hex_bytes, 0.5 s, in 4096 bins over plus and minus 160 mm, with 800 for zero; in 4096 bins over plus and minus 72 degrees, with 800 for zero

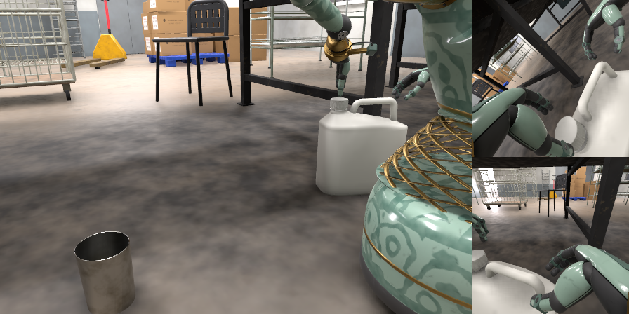R 463 180 1000, -70 71 -10, -13 0 99, 42, tips 13 12 105, 18 67 105, 4 66 105. L 283 153 976, 5 99 16, -29 17 -94, 59, tips 13 -5 105, 18 -75 105, 4 -77 106. Camera 457, -1 33 94, 100 2 0

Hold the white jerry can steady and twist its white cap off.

8008008008008008007928008008008008008008008008007FD7EC7FB7FD7FCA4C3FC7FE8027F3800800800800800800
